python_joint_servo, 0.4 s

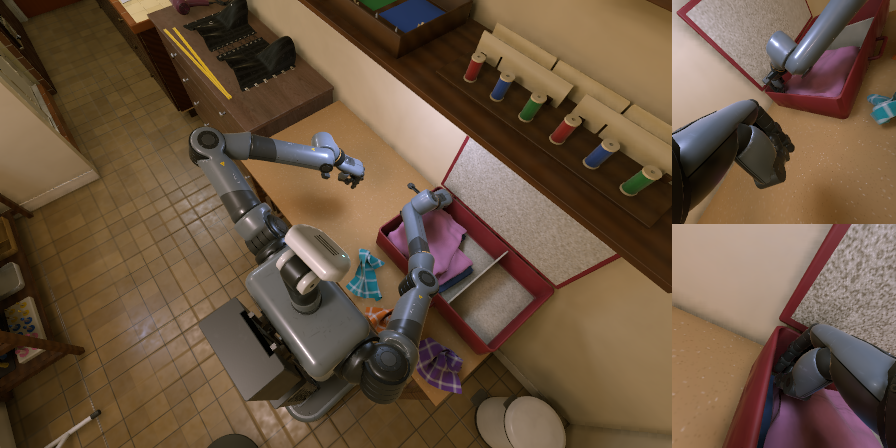R joints 68 -2 -74 33 24 -51 87, 748 93 70, 17 11 -98, 97 -21 14, 1, tips 17 38 122, 24 55 125, 6 56 123, -13 41 61. L joints 34 114 -45 133 106 -31 -5, 474 311 215, -2 -1 -100, -80 59 1, 0, tips 23 -44 81, 24 -48 124, 6 -43 75, -13 -40 67. Torso joints 661. Base. Camera -24 -187 1218, 30 36 -88, 77 -64 0
right.servo_j([1.195, -0.044, -1.285, 0.572, 0.414, -0.883, 1.522])
right.gripper.move(0.001)
right.move_thumb(0.017, 0.038, 0.122)
right.move_index(0.024, 0.055, 0.125)
right.move_middle(0.006, 0.056, 0.123)
right.move_ring(-0.013, 0.041, 0.061)
left.servo_j([0.589, 1.995, -0.778, 2.314, 1.853, -0.549, -0.088])
left.gripper.move(0.000)
left.move_thumb(0.023, -0.044, 0.081)
left.move_index(0.024, -0.048, 0.124)
left.move_middle(0.006, -0.043, 0.075)
left.move_ring(-0.013, -0.040, 0.067)
torso.move(0.661)
base.move(0.000, 0.000, 0.000)

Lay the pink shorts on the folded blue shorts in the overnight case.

right.servo_j([1.195, -0.017, -1.263, 0.624, 0.417, -0.915, 1.509])
right.gripper.move(0.032)
right.move_thumb(0.017, 0.023, 0.124)
right.move_index(0.026, 0.071, 0.124)
right.move_middle(0.006, 0.073, 0.125)
right.move_ring(-0.014, 0.041, 0.066)
left.servo_j([0.588, 1.989, -0.777, 2.311, 1.847, -0.553, -0.084])
left.move_index(0.024, -0.047, 0.124)
left.move_middle(0.006, -0.044, 0.075)
